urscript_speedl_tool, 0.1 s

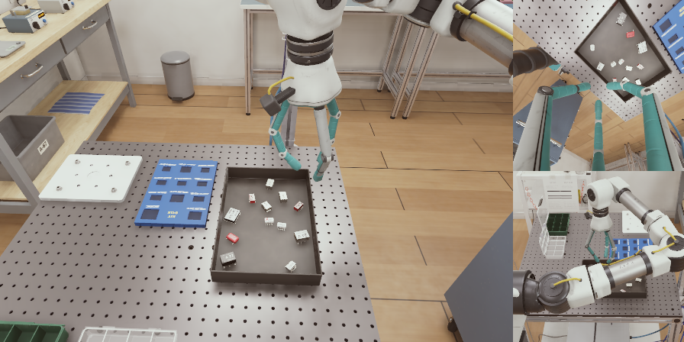R 99 373 424, 14 99 3, -24 0 97, 37, tips 0 -25 200, 22 13 199, -22 13 199. Base. Camera 1482, 0 67 74, 100 -1 0

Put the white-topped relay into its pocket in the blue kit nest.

speedl(in_tool([0.017, 0.007, 0.126, 0.00, 0.00, 0.00]), a=5)
rq_move(200)
set_thumb([0.000, 0.000, 0.000])
set_index([0.000, 0.000, 0.000])
set_middle([0.000, 0.000, 0.000])
set_base([0.000, 0.000, 0.00])
